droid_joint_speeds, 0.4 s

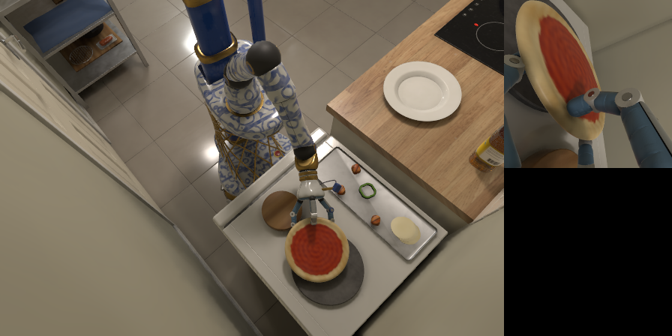R joints -2 33 5 120 39 -53 40, 674 -58 98, 88 -40 -27, -23 -84 49, 80, tips 0 -64 146, -12 -7 123, -58 29 146. Torso joints 462. Base. Camera 869 -254 1135, -42 11 -90, 47 88 -11

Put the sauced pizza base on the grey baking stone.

[0.18, 0.27, 0.02, -0.30, -0.56, 0.15, 0.20, 0.43, 0.000, 0.000, 0.000, 0.000, 0.000, 0.000, 0.000, 0.000, 0.000, 0.000, 0.000, 0.000, 0.000]
